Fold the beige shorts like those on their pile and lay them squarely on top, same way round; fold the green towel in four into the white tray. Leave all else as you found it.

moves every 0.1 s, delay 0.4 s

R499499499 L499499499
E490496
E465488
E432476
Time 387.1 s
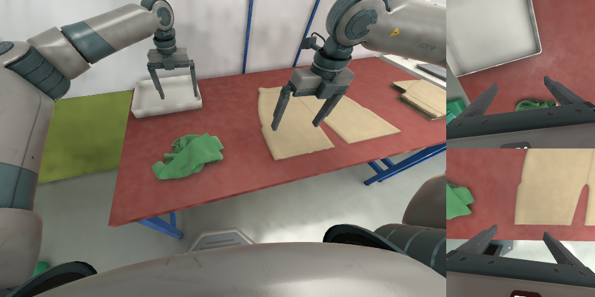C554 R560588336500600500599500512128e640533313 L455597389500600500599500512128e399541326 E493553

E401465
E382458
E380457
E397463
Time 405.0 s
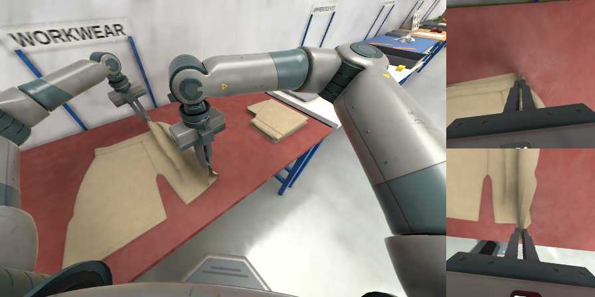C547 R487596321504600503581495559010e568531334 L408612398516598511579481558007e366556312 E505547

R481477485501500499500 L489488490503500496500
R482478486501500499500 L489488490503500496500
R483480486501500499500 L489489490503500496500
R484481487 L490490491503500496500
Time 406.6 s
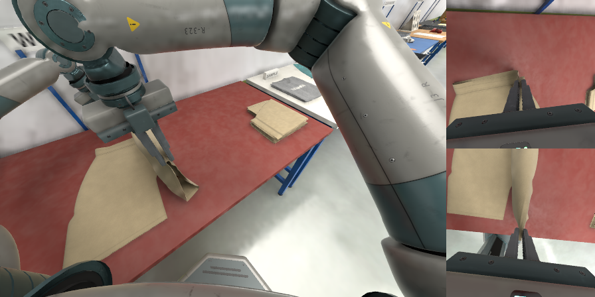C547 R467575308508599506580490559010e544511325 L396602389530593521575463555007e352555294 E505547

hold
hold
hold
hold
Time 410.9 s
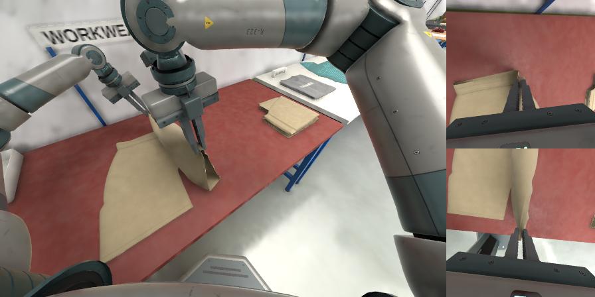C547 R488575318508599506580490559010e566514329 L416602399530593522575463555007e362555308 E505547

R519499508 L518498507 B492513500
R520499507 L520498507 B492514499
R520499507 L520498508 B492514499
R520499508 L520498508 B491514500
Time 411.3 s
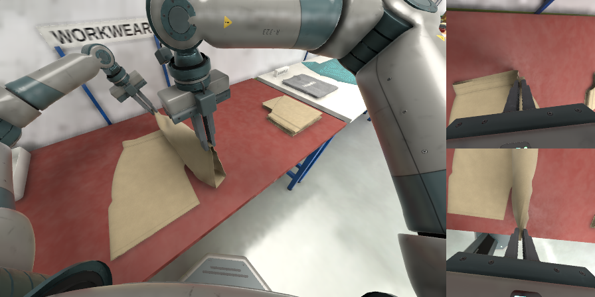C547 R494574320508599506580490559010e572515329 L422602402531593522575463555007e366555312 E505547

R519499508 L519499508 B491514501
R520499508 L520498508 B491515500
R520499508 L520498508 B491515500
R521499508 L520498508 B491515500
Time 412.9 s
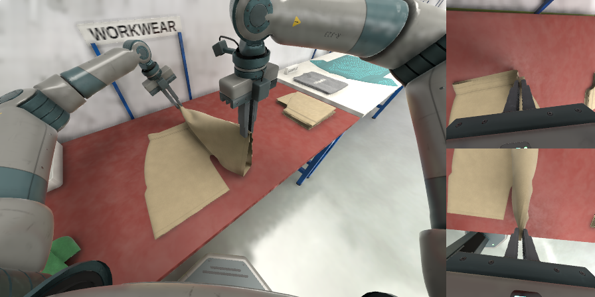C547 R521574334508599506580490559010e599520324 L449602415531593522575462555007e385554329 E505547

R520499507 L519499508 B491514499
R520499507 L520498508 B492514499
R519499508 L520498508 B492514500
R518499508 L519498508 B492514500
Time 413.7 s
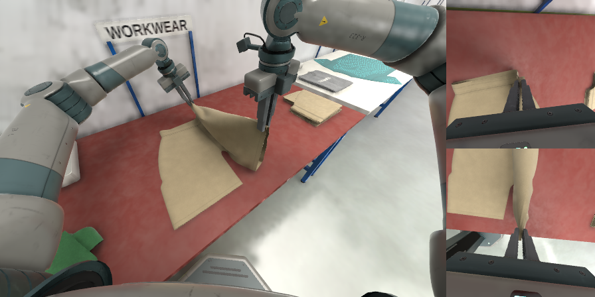C547 R534574340508600506580490559010e610523320 L462602422531593521575463555007e397553335 E505547

R517499506 L516499506 B493512500
R516499506 L516499506 B493512500
R516499506 L516498506 B493512500
R515499506 L515498506 B493511500
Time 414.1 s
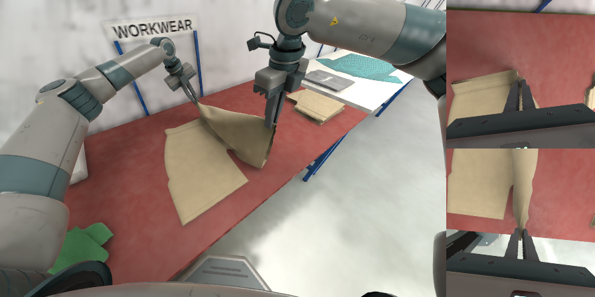C547 R540574343508599506580490559010e615525318 L468602425531593522575463555007e404552338 E505547

R514499506 L514499505 B493510500
R514499505 L514499505 B494510500
R514499505 L514498505 B494510500
R513499505 L513499505 B494510500
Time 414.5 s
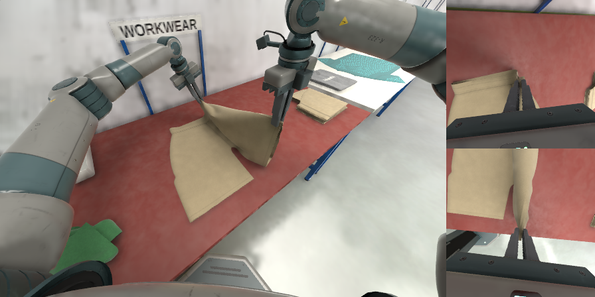C547 R546574345508599506580490559010e619526316 L474602427531593522575463555007e410552340 E505547

R512499504 L512499504 B495510500
R511499504 L511498504 B495509500
R511499504 L511499504 B495508500
R511499504 L510499504 B495507500
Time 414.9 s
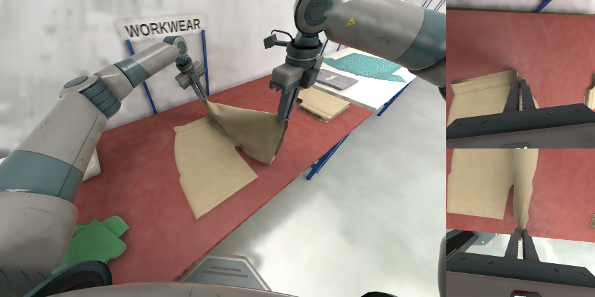C547 R550574348508600506580490559010e622527314 L479602429531593522575463555007e415552342 E505547

R510499503 L510498503 B496507500
R509499503 L509499503 B496507500
R508499503 L508499503 B496507500
R507499503e503498497 L507499502 B497506500
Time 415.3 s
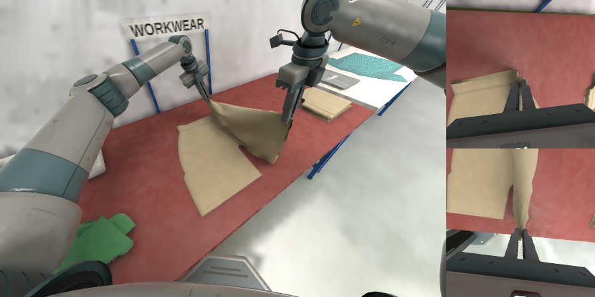C547 R554574349508599506580490559010e624528313 L483602431531593522575462555007e420552343 E505547

R507499502e503498497 L507498502 B497505500
R506499502e502499498 L506499502 B497505500
R506498501e502502499 L506499501 B497504500
R505498501 L504499501 B498503499
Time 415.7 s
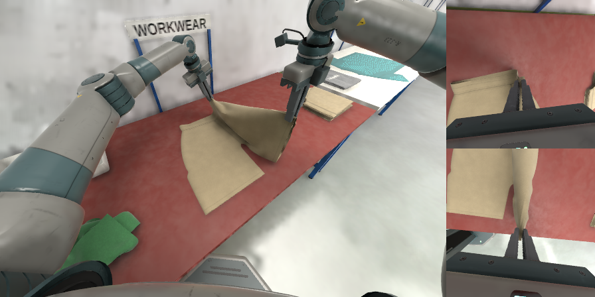C547 R557574351508599506580490559010e626529312 L486602433531593522575462555007e424551344 E505547

R504499501 L503499501 B498503500
R504499501 L503499500 B499503500
L502499500 B499502500
R501498500 B499502500
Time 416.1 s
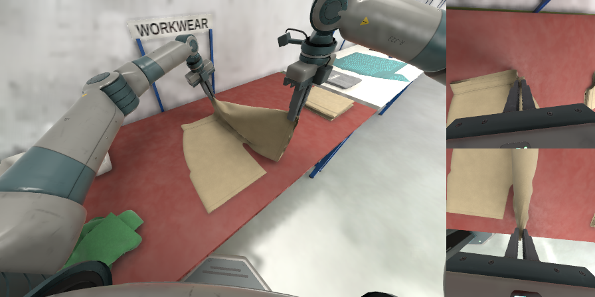C547 R560574352508599506580490559010e627528311 L488602434531593522575462555007e427551345 E505547

R501499499 L501498499
L501498498
hold
hold
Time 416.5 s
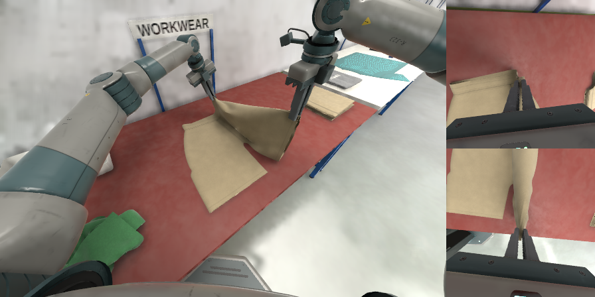C547 R561574352508599506580490559010e628529310 L489602435531593522575463555007e429551345 E505547

R500499499
hold
hold
hold
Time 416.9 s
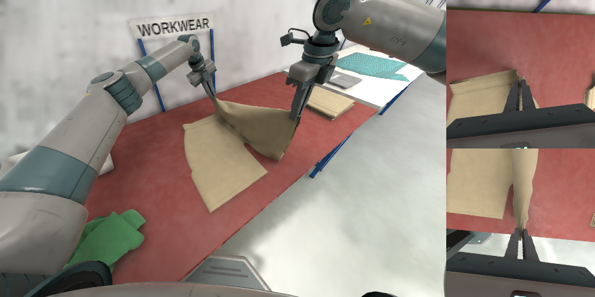C547 R561574353508599506580490559010e628529310 L489602435531593522575463555007e429551345 E505547

R495498496501500499500 L498498497
R491496494501500498500e493489502 L496498496
R487495491502500497500e491479500 L494497496501500499500
R486495490502500497500e490475499 L493497495
R485496489502500497500e489475499 L493497495501500499500
R484496488502500497500e487480502 L494498494501500499500
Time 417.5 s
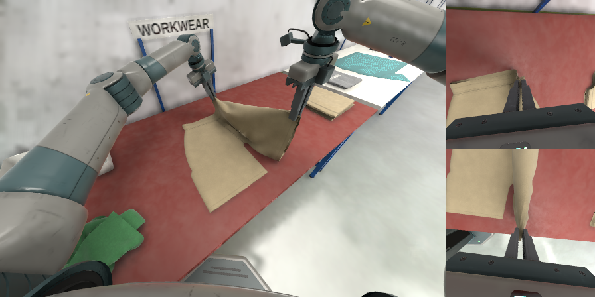C547 R560574352509599507580489559010e627527310 L489602434530593522575463555007e428551344 E505547

R483497488503500497500e485485504 L493498494501500498500
R482497487503500497500 L492498494
R481499486503500497500 L492499494501500498500
R481500486502500497500e482486506 L492499494
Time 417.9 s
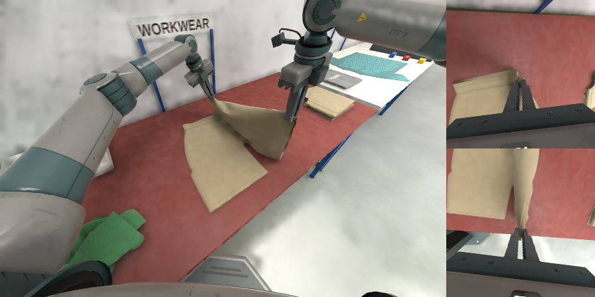C547 R555573349513599509579484559010e623518310 L487601433531592523575461554007e424551344 E505547

R481503486502500497500e480481504 L492500493502500498500
R481506486502500497500e480482504 L491501493
R481510485502500497500 L490504493502500498500
R481514485502500497500 L491506493501500498500
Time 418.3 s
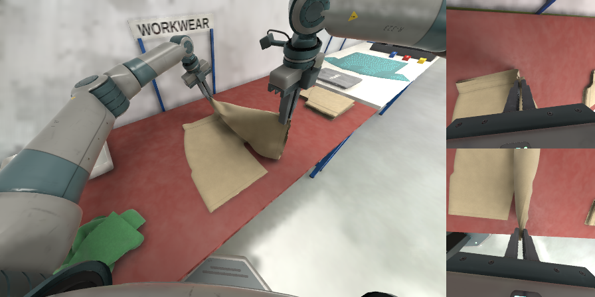C547 R548573344517598513579479558010e618514311 L484601431533591524574459554007e418553343 E505547

R481518485502500497500 L492508493501500498500
R481521485502500497500 L492509493501500498500
R481523484503500497500 L491510493501500498500
R480524484503500497500 L491511492502500498500
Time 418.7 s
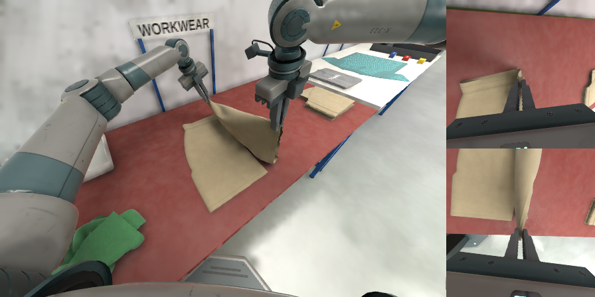C547 R542576340521597515578474557010e611509313 L481603429535590526573456553007e411555341 E505547

R480525485503500497500 L490512492502500498500
R481526485502500497500 L490511492502500497500
R481527485502500497500e468507515 L490511493
R481526484502500497500 L491511492501500498500
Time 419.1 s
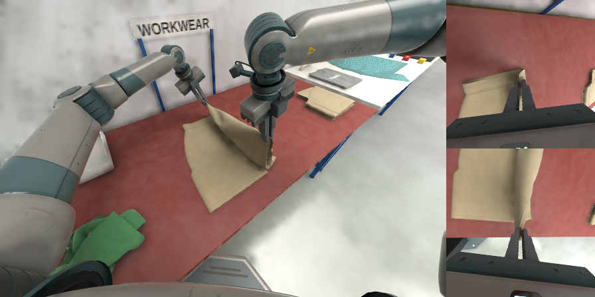C547 R535584335525595519576469556009e602510318 L478607427537589527572454552007e405559339 E505547

R480524484502500497500 L491510493501500498500
R480523484502500497500 L491510492501500498500
R481522484502500498500 L491510493501500498500
R481522484502500498500 L492509492502500498500
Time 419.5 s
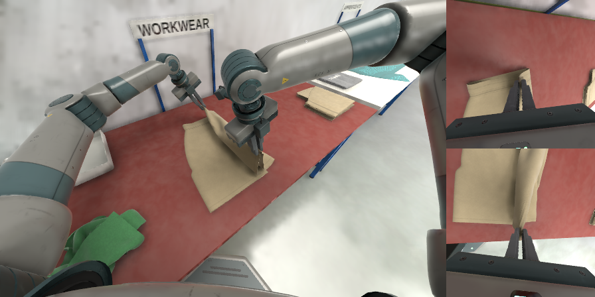C547 R528594330529593521575464555009e591512324 L475611425540587529570451552007e399563336 E505547

R482522485502500498500 L492510493
R482522485502500498500 L492509492501500498500
R482521486502500498500 L492509493501500498500
R483521486502500498500 L492509493
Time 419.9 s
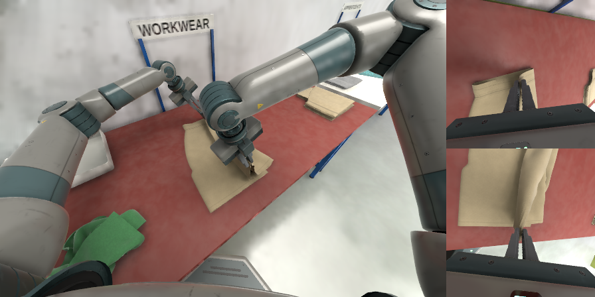C547 R521602325532592524574460554009e578515328 L471615423542586530569449551007e394566333 E505547

R483520486501500498500 L493509494501500499500
R484520487501500498500 L493508494502500499500
R485519488501500498500e469512502 L493508494
R486519488502499498500 L493508494501500499500
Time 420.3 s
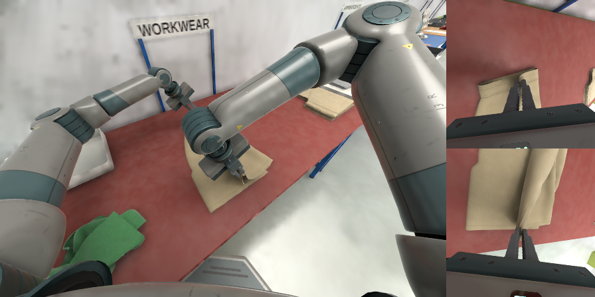C547 R515610320535590526573456553009e565520331 L468619420543584531568446550007e390569330 E505547

R487517488 L494507494501500498500e493505495
R487516489501500499500 L494507494e493503495
R488515490501500499500 L495506495501500499500
R490514491501500499500 L496506496
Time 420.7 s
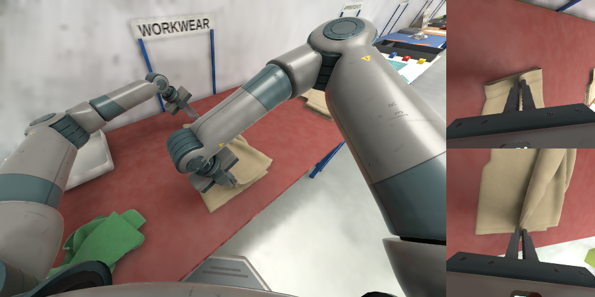C547 R509617316538588527571453552009e553524332 L466622419544583533567445549007e386572327 E505547

R491513491501500499500 L496505496501500499500
R492511493501500499500 L496504496
R495507494
hold
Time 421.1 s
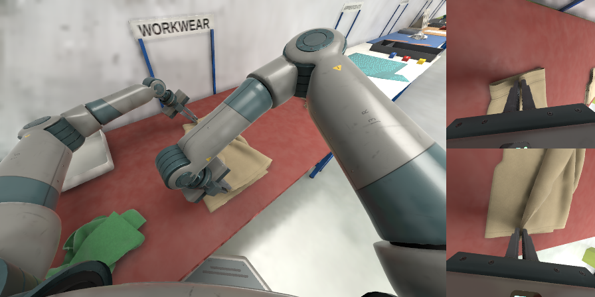C547 R505623313539587529570451552008e544528332 L464625417546582534566443549007e383572325 E505547

hold
hold
hold
R500499499
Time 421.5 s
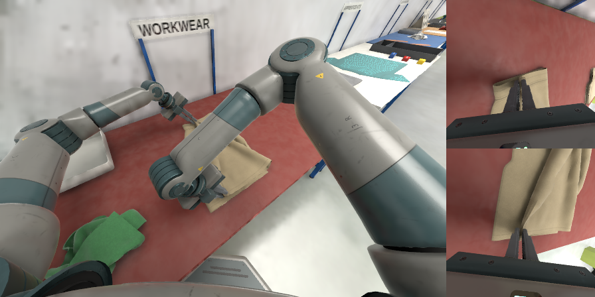C547 R503626311540587530570450551008e540531331 L463626417547582534566442548007e382574324 E505547

hold
hold
R500499499 L500499499
hold
hold
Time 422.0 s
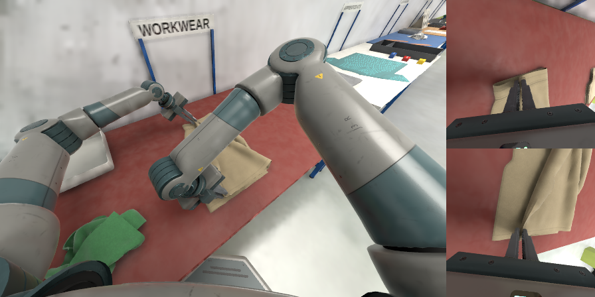C547 R503626311540587530570450551008e540531331 L463626417547582534566442548007e382574324 E505547

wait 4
R501500499498500502500 L501499499498500503500
R500500498497500505500 L501499499496500506500
R500500497495500507500 L502499499494500509500
R500500497494500509500 L501499499493500511500
R500500497492500511500 L500500498492500512500
R500500496492500512500 L500499498491500513500
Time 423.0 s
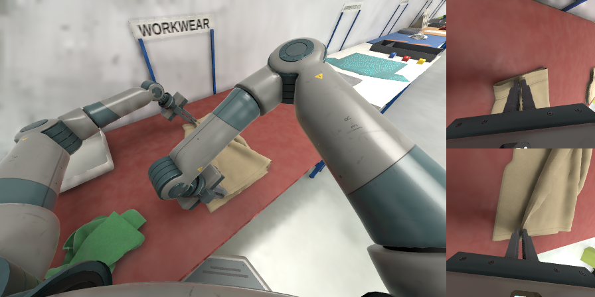C547 R502626311539587529570451552008e542531332 L462627417545583533567444549007e384573325 E505547

R500500496491500512500 L501499498490499514500
R499500496491500512500 L500499499490499515500
R499500496491500512500 L500499498490500516500
R499500496491500512500 L500499498490500515500
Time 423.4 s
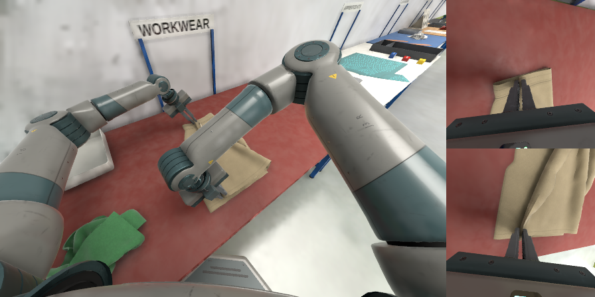C547 R502627310529593522575464555008e553533334 L462627416534591525573457553007e391568331 E505547

R500499496492500512500 L500498498490500514500
R500499496493500511500 L500498498491500513500
R500499496494500509500 L500497498493500511500
R500499497495500507500 L500498498494500510500
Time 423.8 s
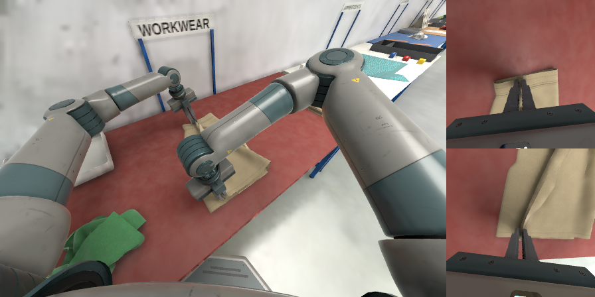C547 R501627309515598511579481558009e566537335 L462627416518598513579478558007e404563338 E505547

R500499498496500505500
hold
hold
hold
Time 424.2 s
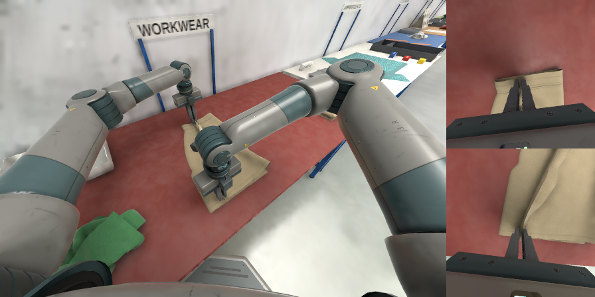C547 R501627308503600503580496559009e577541334 L462627416504600502581496559007e415560342 E505547

hold
hold
hold
hold
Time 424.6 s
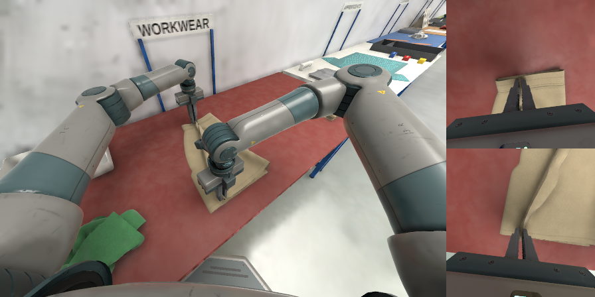C547 R501627308499600500580500559009e580543334 L462627416500600500581500559007e418559342 E505547

R500500499
L500500499
R500501498
L500500499
R501501498 L500500499
hold
R501501499
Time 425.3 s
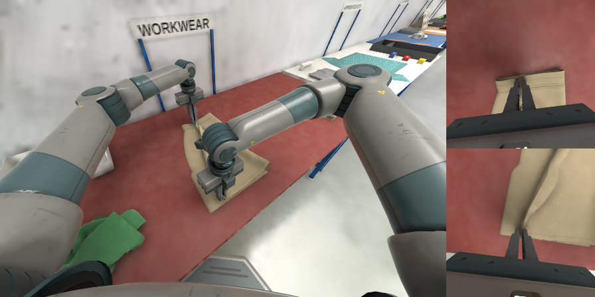C547 R501627308500600500580500559009e579543334 L462627416500600500581500559007e418559342 E505547

hold
hold
hold
hold
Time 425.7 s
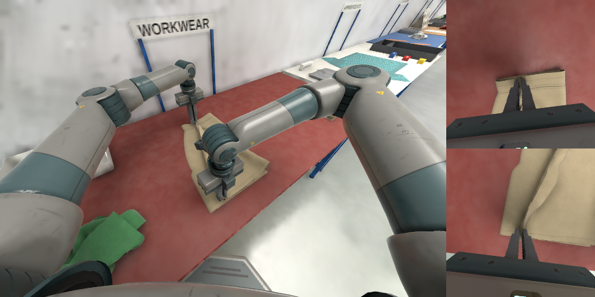C547 R501628308500600500580500559009e579543334 L462628416500600500581500559007e418560342 E505547

R500500499 L500500499
hold
R500501499
hold
R501500498
R501499498500500500510 L500499498500500500509
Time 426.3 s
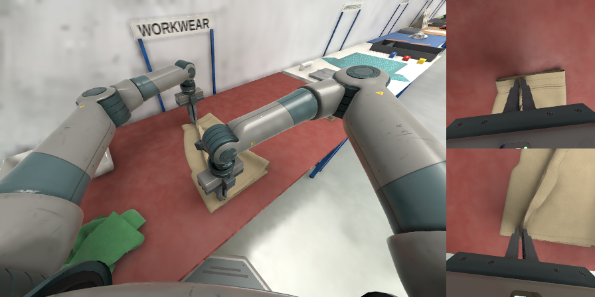C547 R501628308500600500580500559009e579543334 L462628416500600500581500559007e418560342 E505547

R499499497500500500507 L499499497
R497499497500500500515 L497499496500500500515
R496499496 L497499496
R496499496500500500508 L496499496500500500508
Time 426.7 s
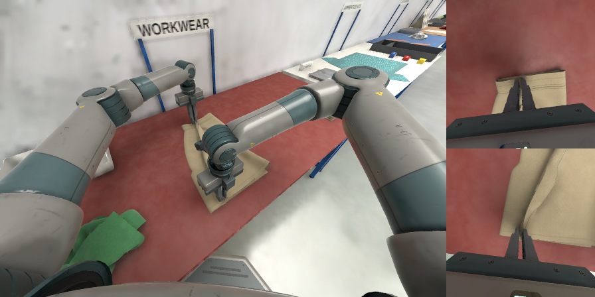C547 R501628308500600500580500559009e579544334 L462628416500600500581500559009e418560342 E505547

R496500496 L497499495
R496500496500500500508 L496499495500500500508
R496500496 L496499495
R496500495500500500508 L496500496500500500508
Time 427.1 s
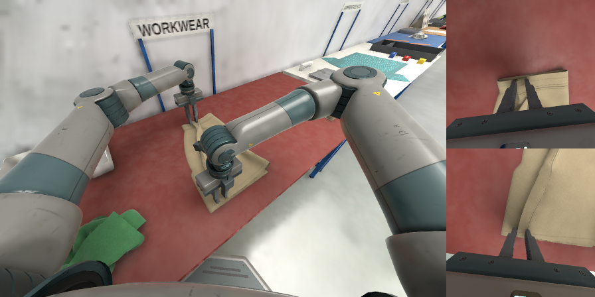C547 R499628307500600500580500559032e578544335 L460628415500600500581500559032e416560342 E505547

R496500495 L496500495
R496500495 L496499495
R495500495 L495499495
R495500495 L495499494
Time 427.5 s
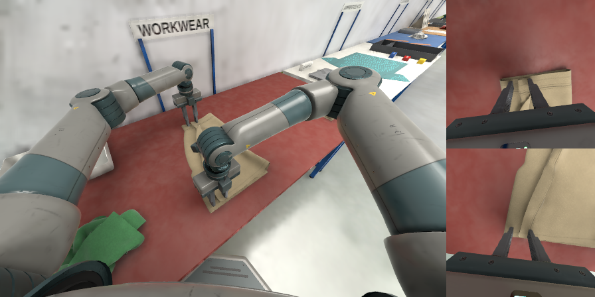C547 R498628306500600500580500559048e575544335 L459628414500600500581500559048e413560341 E505547

R494500494 L494500494
R494501494 L493499494
R494501494 L494500494
R494501494 L494500493
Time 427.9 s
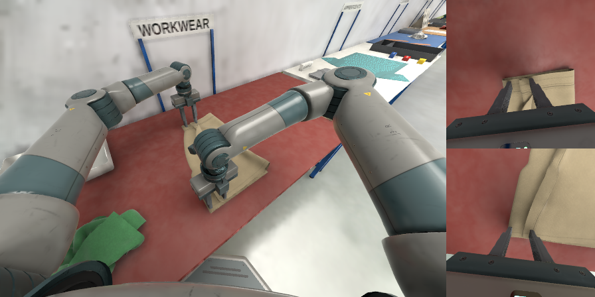C547 R496629304500600500580500559048e573544335 L457628412500600500581500559048e411560340 E505547

R494500494 L494500493
R493500494 L493499493
R494500494 L493499494
R494501494 L494500494
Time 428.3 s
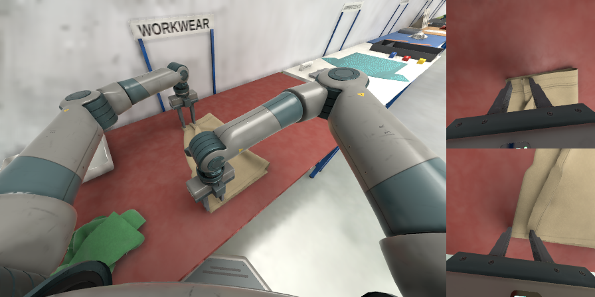C547 R494629303500600500580500559048e570545336 L455628411500600500581500559048e408561339 E505547

R494501494 L494500494
R494500494 L494500494
R496500496
hold
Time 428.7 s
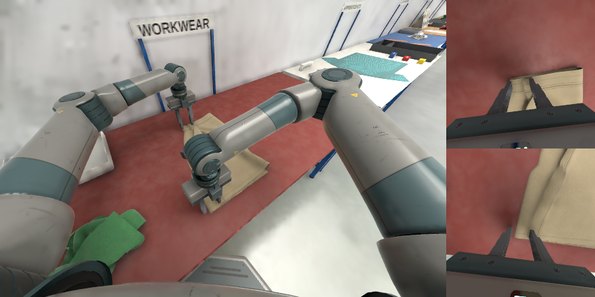C547 R491630301500600500580500559048e567545336 L452629409500600500581500559048e404561338 E505547

L500499498
hold
hold
R500496499501500500490 L500495498500500501490
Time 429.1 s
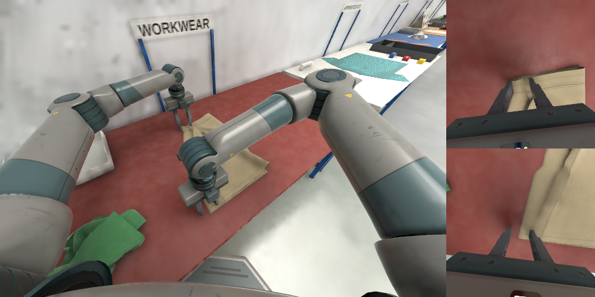C547 R490630300500600500580500559048e564546336 L451629408500600500581500559048e402561337 E505547

R501493499 L500491498
R501490500 L500487498
R502489500 L501486497
R502489500 L502485496
R502489501 L502485495
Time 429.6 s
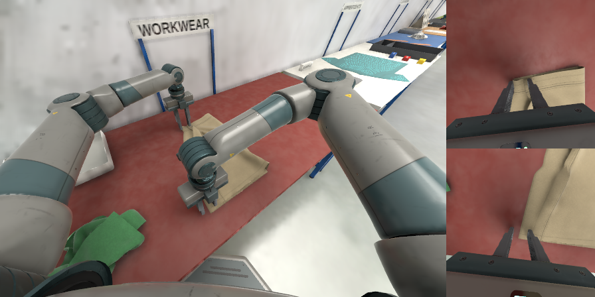C547 R490629300500600500580500559038e564545336 L451628407500600500581500559038e402561337 E505547

R503489504500501500500 L505486491
R504489508 L508488486
R506490512 L513490478
R508491515 L517492472
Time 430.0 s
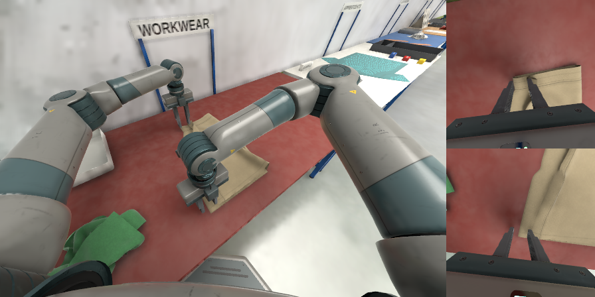C547 R490625300500600501580500559038e565542336 L451623406500600500581500559038e401559337 E505547

R509493516 L519493468
R509495517 L519495467500499500500
R508497516 L518498468e495498498
R508499515 L517500470e496501498
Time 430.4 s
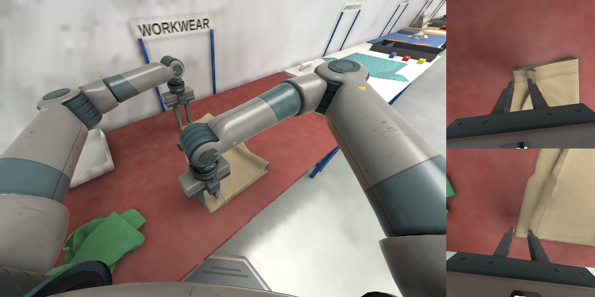C547 R492622304500600500581500559038e569540335 L455620400500600500581500559038e399558336 E505547

R508500513 L516501472e498502499
R508501512 L515502474
R507502511 L514504476
R506503510 L513505478
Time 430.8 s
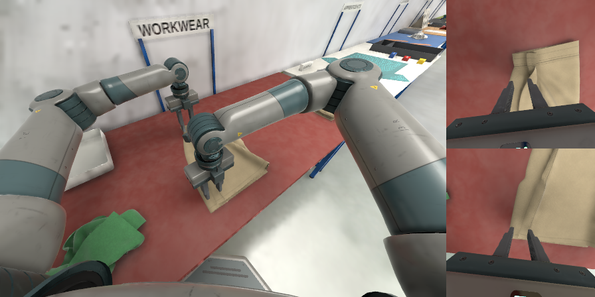C547 R494621310500600500581500559038e574540335 L461619389499600501580500560038e396557335 E505547

R505503508 L512504481
R504503506 L510503484
R503502503 L507502489
R502500501
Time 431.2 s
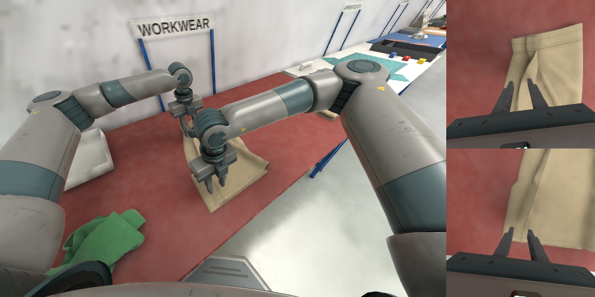C547 R496622315500600500581500559038e577541334 L465620381499600501580500560038e395559334 E505547

hold
hold
hold
R501502499 L500502499500503500500
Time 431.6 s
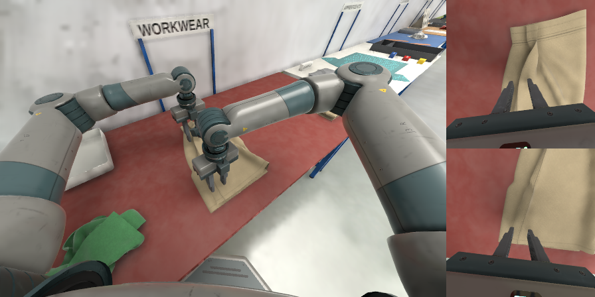C547 R497623316500600500581500559038e579542334 L468622377500600500580500560038e395560334 E505547

R501506499500501500500 L500505499500505500500
R501509499500502500500 L499509498500508500500
R501511499500503500500 L500511498500509500500
R501511500500503500500 L500512498500510500500
R501511500500503500500 L500511499500511500500
